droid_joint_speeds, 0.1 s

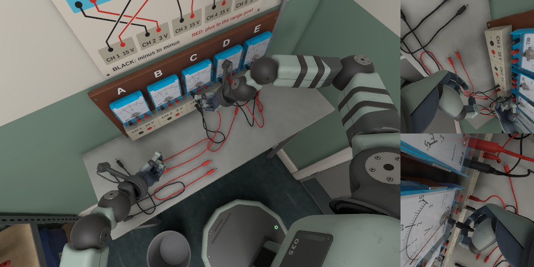R joints 54 68 122 113 55 23 86, 539 -270 138, 85 46 -27, -16 -27 -95, 1, tips 13 28 90, 15 47 92, 6 37 53, -9 36 47. L joints 75 33 98 96 45 -8 62, 500 -51 167, 6 -100 -6, -5 -6 100, 12, tips 14 -22 90, 15 -56 92, 5 -37 62, -8 -33 55. Torso joints 760. Base. Camera 301 22 762, 23 -30 -93, -81 -58 -1

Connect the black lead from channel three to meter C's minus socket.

[0.37, -0.32, -0.11, -0.24, 0.73, 0.19, 0.15, 1.00, 0.000, 0.000, 0.000, 0.000, 0.000, 0.000, 0.000, 0.000, 0.000, 0.000, 0.000, 0.000, 0.00, -0.02, -0.01, -0.02, 0.00, 0.00, 0.00, 0.86, 0.000, 0.000, 0.000, 0.000, 0.000, 0.000, 0.000, 0.000, 0.000, 0.000, 0.000, 0.000, 0.001, -0.003, 0.001, 0.00]
